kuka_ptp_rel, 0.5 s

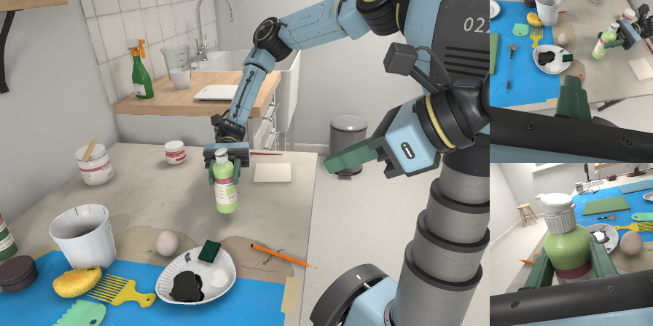R joints 42 74 -89 91 27 48 -150, 412 -310 120, 55 83 -10, 83 -55 0, 42. L joints 36 25 -39 133 -129 79 7, 385 -4 287, 38 -73 -58, -89 -45 -2, 0. Torso joints 286. Camera 675 268 506, -43 -77 -48, -85 52 -7

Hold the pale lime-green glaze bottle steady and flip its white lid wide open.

R: PTP_REL {A1 1.63, A2 -4.77, A3 -0.37, A4 5.25, A5 0.33, A6 -7.82, A7 -2.50}
R: GRIP(36.4)
L: PTP_REL {A1 9.48, A2 -15.41, A3 -14.30, A4 -11.00, A5 -8.10, A6 17.71, A7 12.47}
L: GRIP(0.4)
